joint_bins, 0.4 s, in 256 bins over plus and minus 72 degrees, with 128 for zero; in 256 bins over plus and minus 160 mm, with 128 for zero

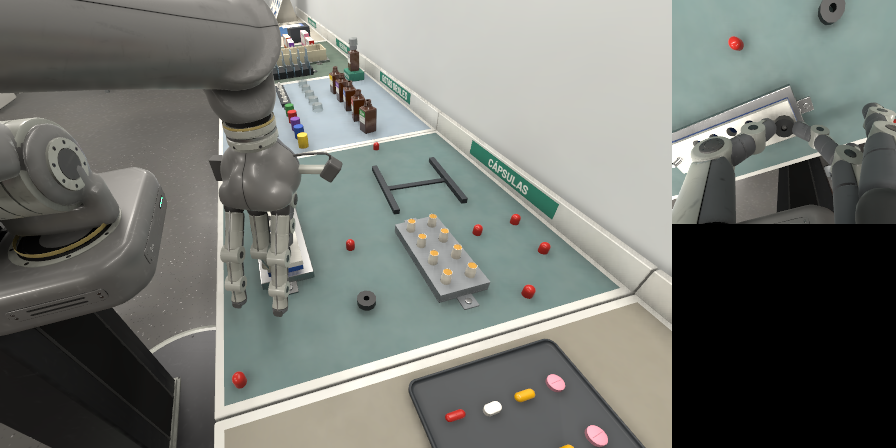R joints 99 58 105 140 -84 88 132, 360 -97 61, 1 0 -100, -45 -89 -1, 19, tips 0 -22 175, 30 103 173, 0 20 177, -30 96 175. Torso joints 665. Base. Camera 361 -472 407, 18 74 -65, 96 -28 -6

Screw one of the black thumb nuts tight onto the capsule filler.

127 127 128 127 129 129 128 38 128 100 141 128 128 128 128 168 152 128 128 128 128 128 128 128
